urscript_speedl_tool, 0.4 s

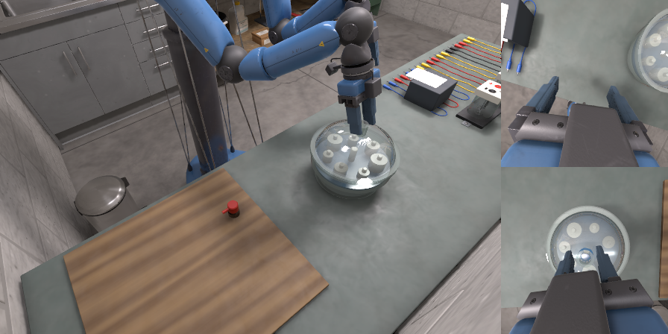R 252 473 548, 23 93 -28, -77 0 -64, 44. L 330 480 815, 28 92 -27, -71 0 -71, 94. Base. Camera 663, -4 75 66, 100 5 0

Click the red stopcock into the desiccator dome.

speedl(in_tool([0.033, 0.073, -0.149, 0.09, 0.01, -0.23]), a=5) # right
rq_move(136) # right
speedl(in_tool([0.000, 0.000, 0.000, 0.00, 0.00, 0.00]), a=5) # left
rq_move(0) # left
set_base([0.000, 0.000, 0.000])
